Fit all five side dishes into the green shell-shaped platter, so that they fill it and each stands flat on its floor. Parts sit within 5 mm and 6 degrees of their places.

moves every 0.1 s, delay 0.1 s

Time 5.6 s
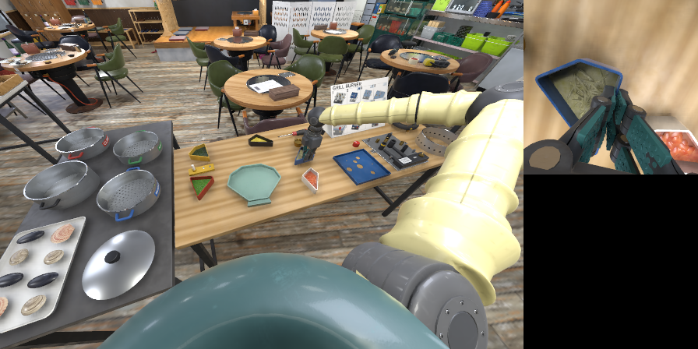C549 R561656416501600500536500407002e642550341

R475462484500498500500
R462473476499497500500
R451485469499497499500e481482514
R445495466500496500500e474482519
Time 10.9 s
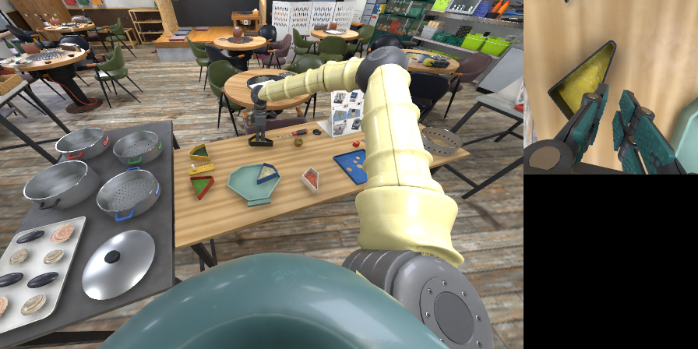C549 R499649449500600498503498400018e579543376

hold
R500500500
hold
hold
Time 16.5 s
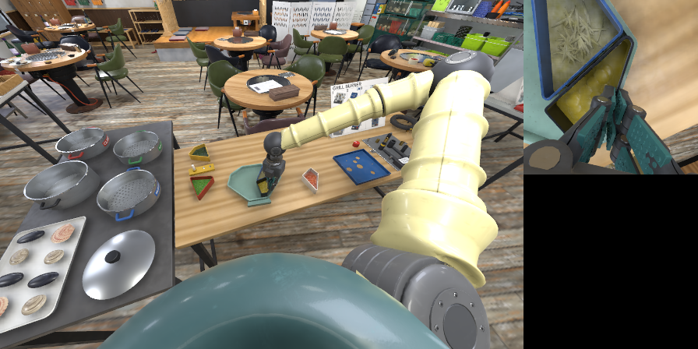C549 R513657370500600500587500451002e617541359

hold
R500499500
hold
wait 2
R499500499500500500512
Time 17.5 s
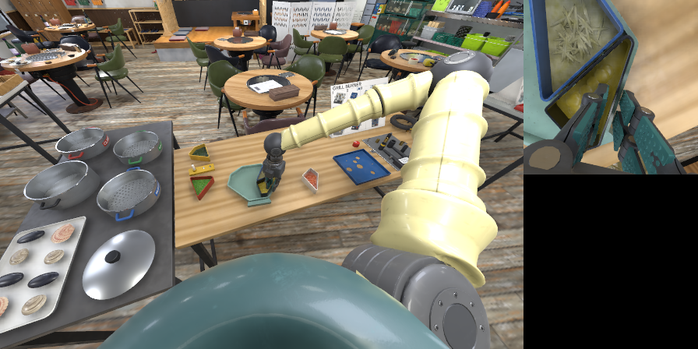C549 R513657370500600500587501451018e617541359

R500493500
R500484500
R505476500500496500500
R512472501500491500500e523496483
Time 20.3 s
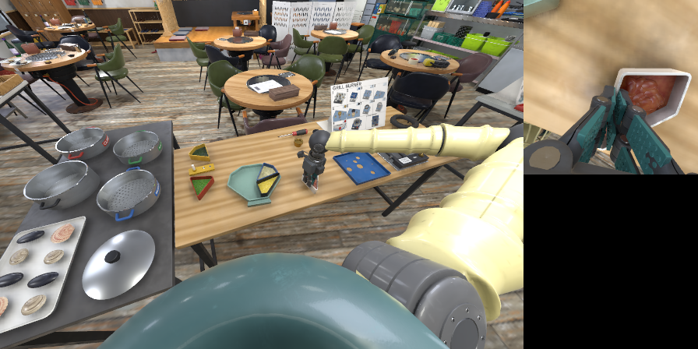C549 R556660377500600500588500548002e657565325

R500498500
R500490500
R499479499
R495467499500503500500
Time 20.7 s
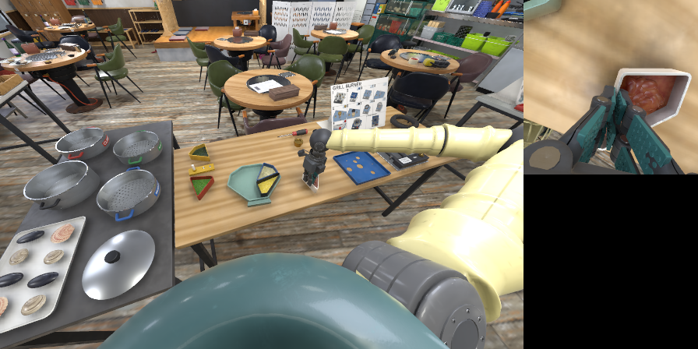C549 R556657377500600500588500548002e658565323

R489459499500508500500
R476463498500517499500
R463472497500527499500e474462530
R454485498500534499500e465458538
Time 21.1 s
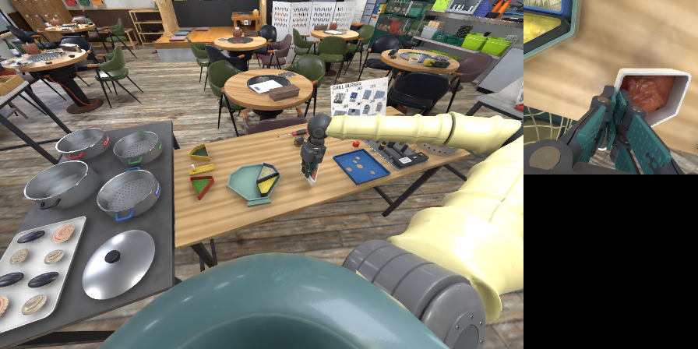C549 R549642377500600500595500530002e656561325

R450496497500538500500
R448500497500539501500
R448500497500540501500
R447499497500541501500e448472535
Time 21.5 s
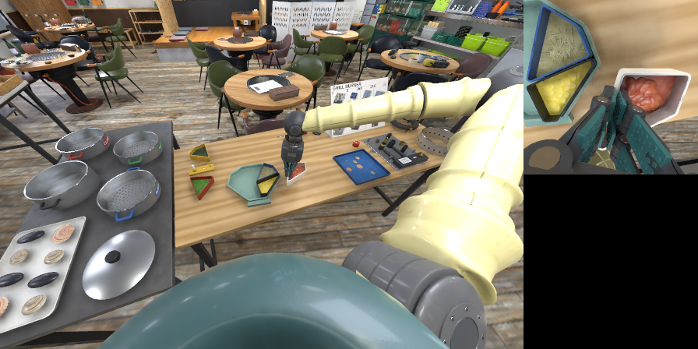C549 R528640376501600500596499474002e638543343

R446500496501541500500e445477534
R445501496501541500500e442480532
R445504497500542501500e442482528
R447507497500541501500e443486525
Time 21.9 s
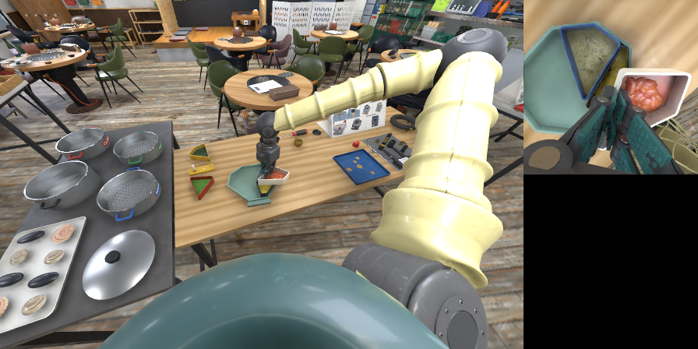C549 R504640374501600500563500422002e613531358

R450509497501538501500e445490522
R458509497501533501500e452494517
R469507498500524501500e466497511
R482505498500514501500e480500506
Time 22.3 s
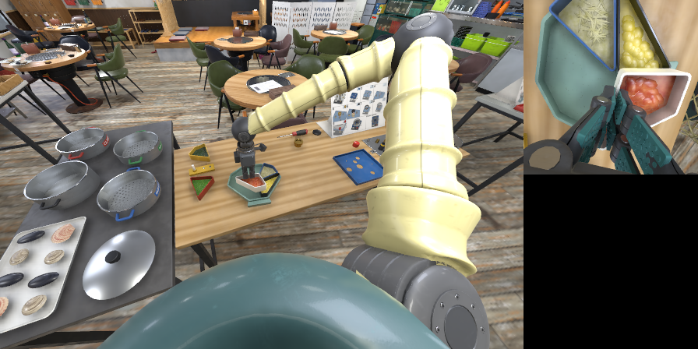C549 R485644373501600501515500401002e590526368

R493502499
hold
hold
hold
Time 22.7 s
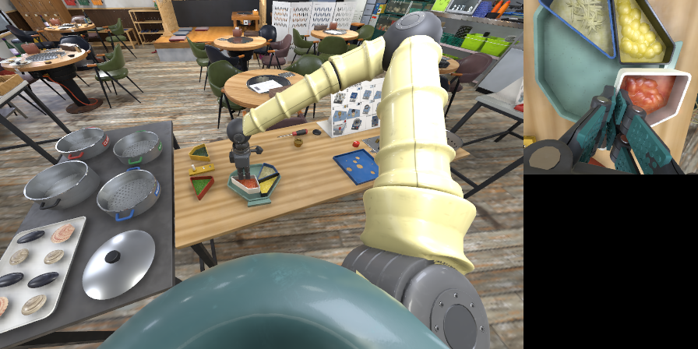C549 R482645373500600501507501400002e584526369

R500502501
R501504501499500500500
R501507500
R501510500
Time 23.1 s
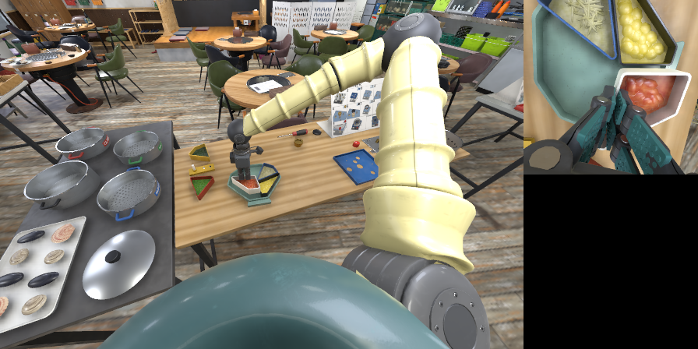C549 R482646374500600500507500400002e584526369

R500512500
R499512499
R499512499
R500512500e497508504
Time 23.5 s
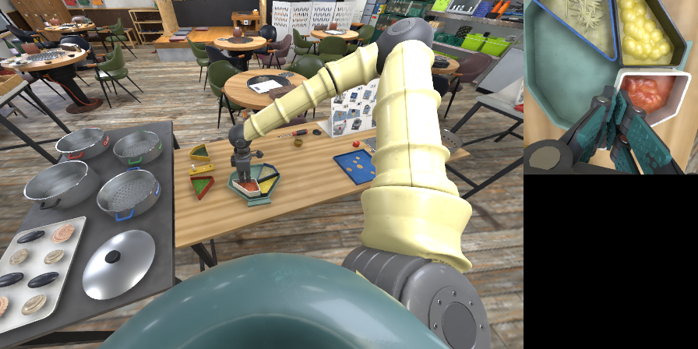C549 R482652373500600500507500400002e583528371

R500511500e498509504
R500510499e497507503
R500507499
R500505499
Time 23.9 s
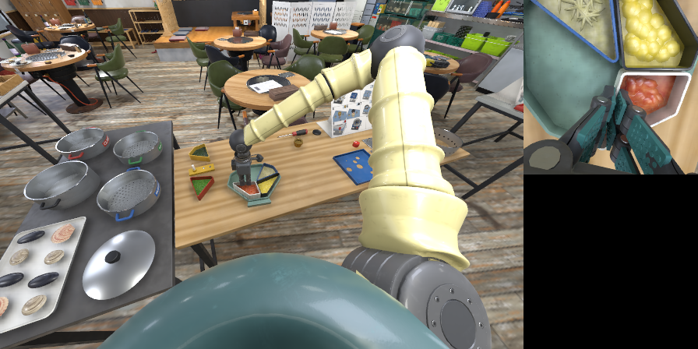C549 R482657373500600500507500400002e581531372

hold
R500501500
hold
hold
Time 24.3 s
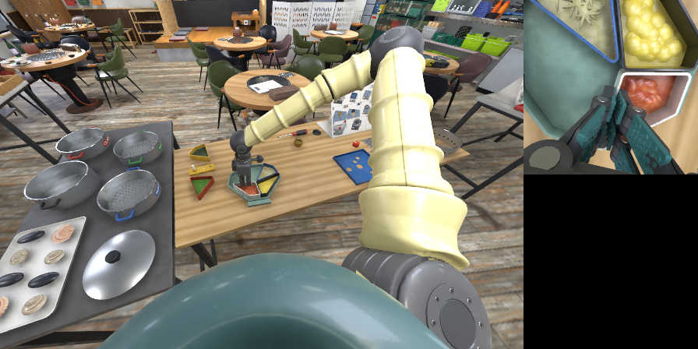C549 R482657374499600500507500400002e581532373

R500499500500500500500
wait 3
R499500499500500500512
hold
hold
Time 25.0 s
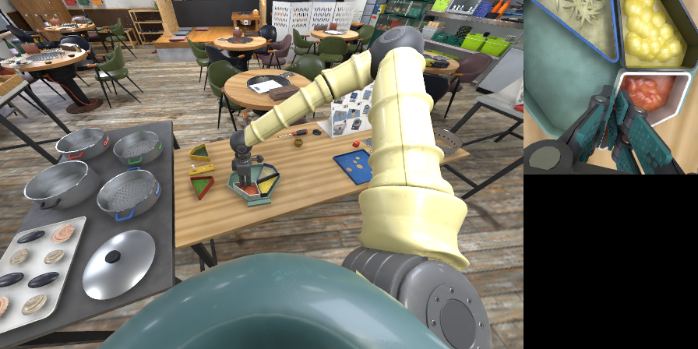C549 R482657374499600500507500400014e581532372

hold
R500497500
R500489500500500499500
R498480502500501499500
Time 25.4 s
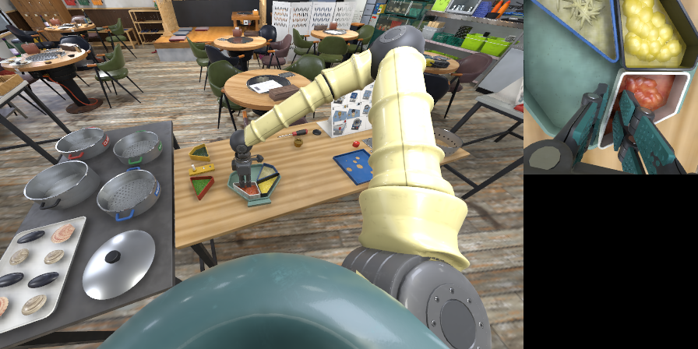C549 R482656374499600500507500400018e581532372

R493473506500504499500e502488495
R486474513500508500500e495489497
R476485525500514500500e481495503
R466494536500520500500e467500508
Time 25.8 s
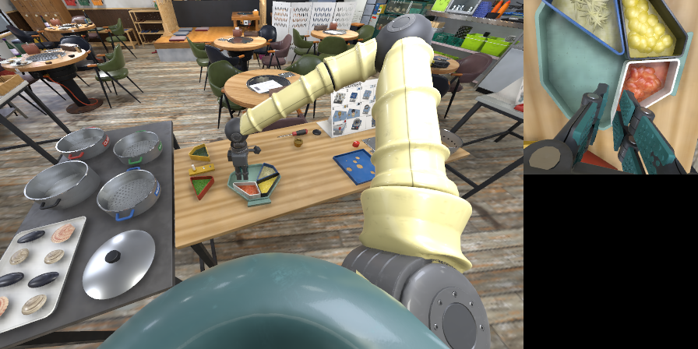C549 R478646378500600500498500400018e581527371

R459500542500523500500e459504510
R456500545501525500500e455506510
R456500546501526500500e454508509
R456500545501526500500e453510507
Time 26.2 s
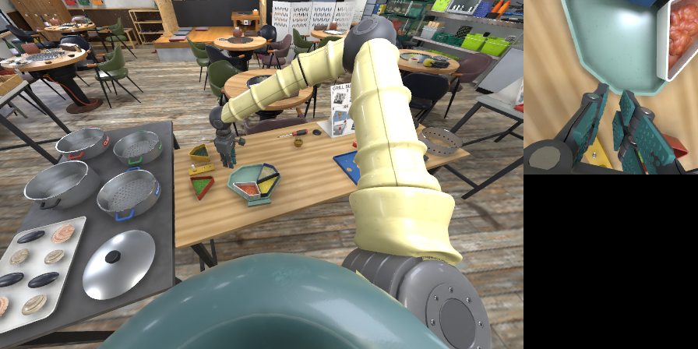C549 R461646397501600499463500407018e564528375

R455500546501526500500e452512506
R455501546501526501500e451513504
R455503547501527501500e449517503
R456506545501526500500e448522501
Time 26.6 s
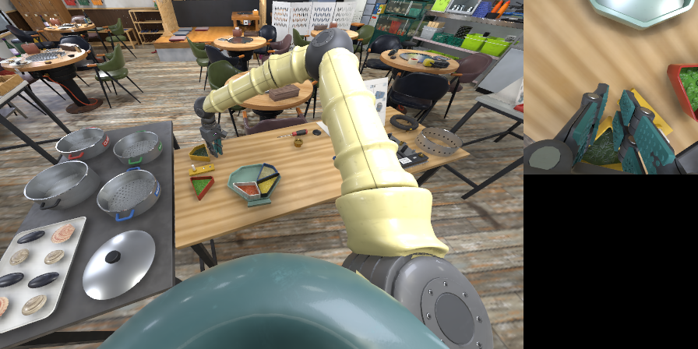C549 R439646420501600499426500433018e537536378

R460508542502523500500e451525500
R466508535502520501500
R476506525502515501500
R486504515502508501500
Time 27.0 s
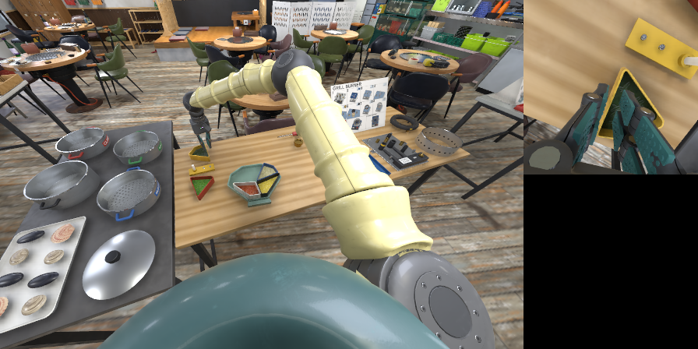C549 R426649434501600499410500456018e522544378

R495502506501503500500
R499501501501501500500
hold
hold
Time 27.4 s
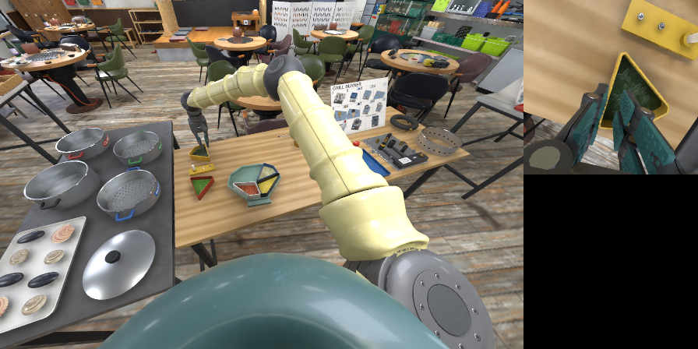C549 R423650437500600500408500460018e516547377

R501503500
R502507501
R502511501
R502514500
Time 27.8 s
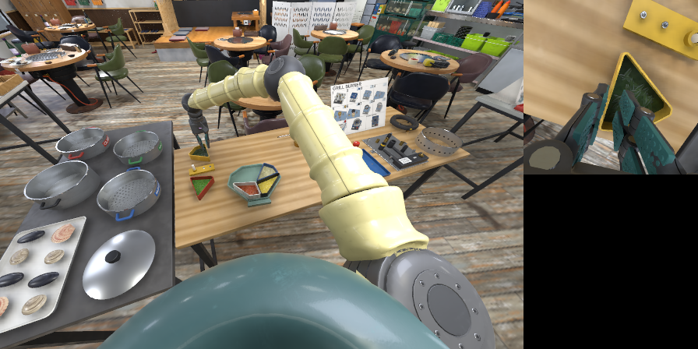C549 R424652437500600500408500460018e516547377

R501516500
R501515500e498512503
R500512500
R500508500500500500482
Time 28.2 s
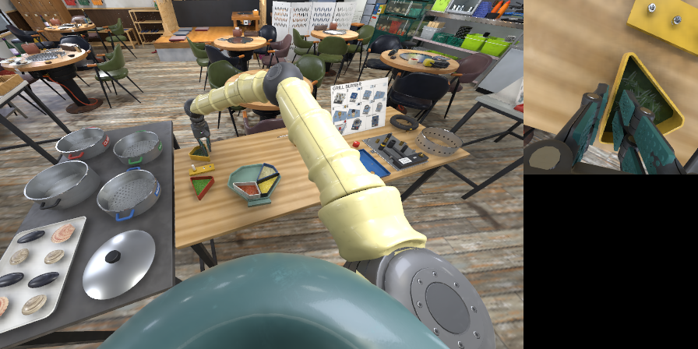C549 R424659437500600500408500460018e516551378

R500503500
hold
hold
R500498500
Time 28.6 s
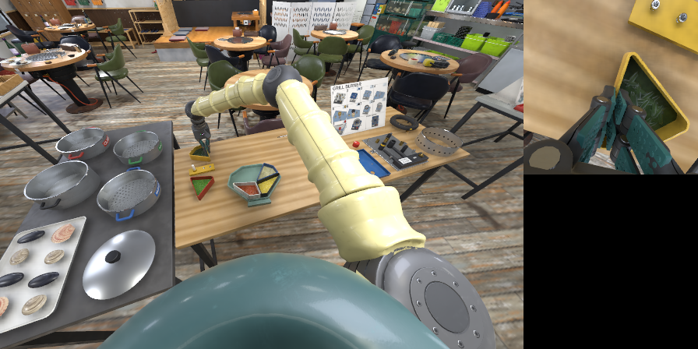C549 R424661437500600500408500460002e516553378

R500490500
R500479499
R504465496e511477498
R511458491500499500500e521470498
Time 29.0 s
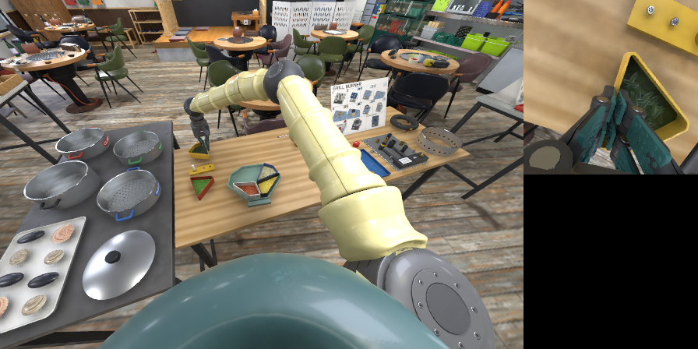C549 R424655437500600500408501460002e516550378

R523462481499498500500e533466499
R535473472499497500500e544466499
R545486465499495500500e551469498
R552495460499495499500e555473496
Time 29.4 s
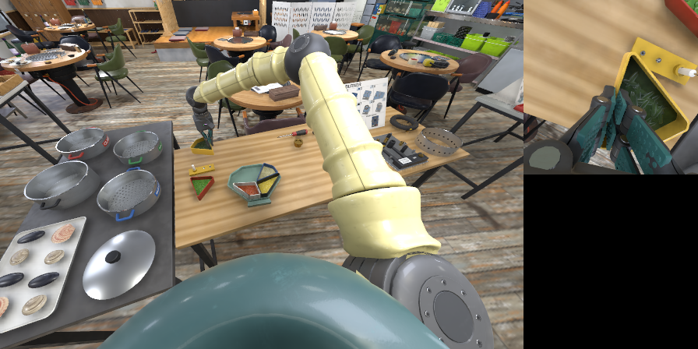C549 R438640426500600501410501455002e536532376

R555500458499495499500e555478495
R554500458499495499500e554481493
R554502458498494499500e553484491
R553505458498494500500e550488490
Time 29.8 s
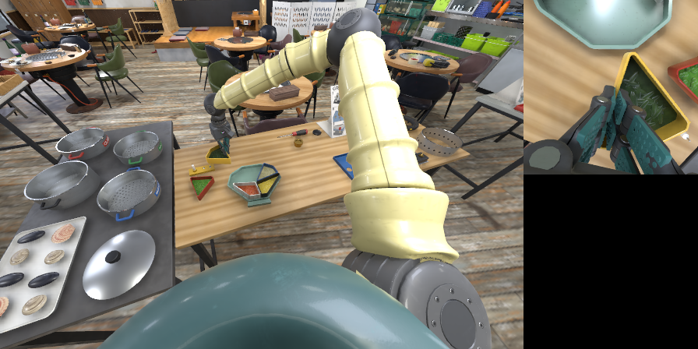C549 R459640410500600502414501449002e554525374

R551508460499495500500e547491489
R546509464499496499500e541495490
R534508473499497499500e530499493
R521507482499498499500e519501496
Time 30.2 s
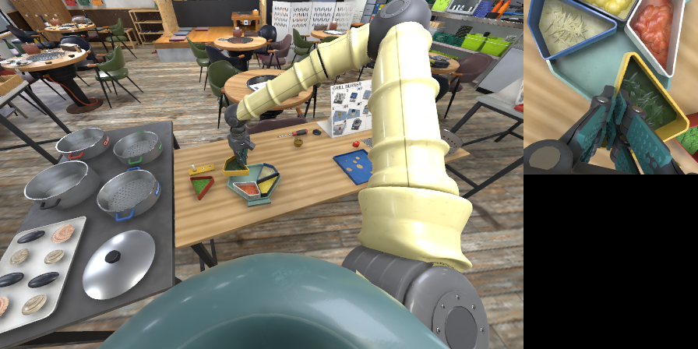C549 R479644393500600501418501443002e574520369

R510504491e509501498
R503501497e503500499
hold
hold
R499501499500499501500
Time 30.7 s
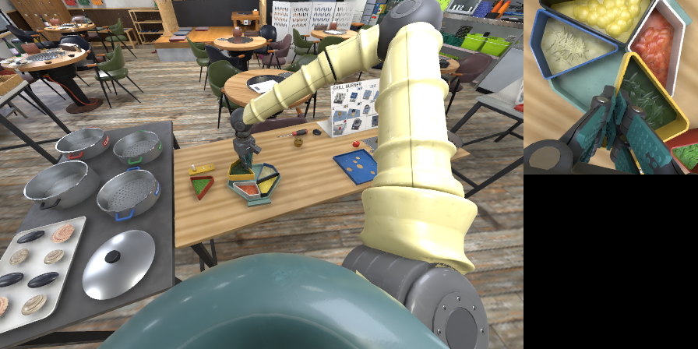C549 R483645390501600500418501442002e579520368

R498504499
R498507499499500501500
R498509499
R499511499
